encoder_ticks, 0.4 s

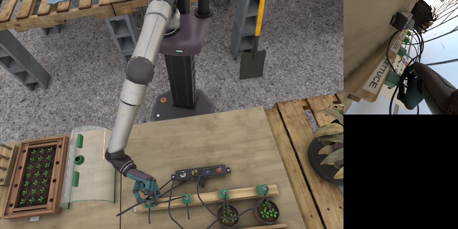R joints -3 90 -23 48 -52 -82 -38, 791 121 116, 92 39 -8, -39 92 6, 0, tips 13 36 106, 19 55 110, 7 45 63, -10 43 55, -22 42 50. Torso joints 830. Base. Camera 845 322 958, -44 -22 -87, -26 96 -11
2008,3073,1789,2600,1458,1116,1612,0,13,36,106,19,55,110,7,45,63,-10,43,55,-22,42,50,830,0,0,2048

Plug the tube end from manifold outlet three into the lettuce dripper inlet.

2004,3060,1787,2621,1456,1114,1606,0,18,39,103,19,53,105,7,44,69,-10,42,58,-21,41,53,829,0,0,2048
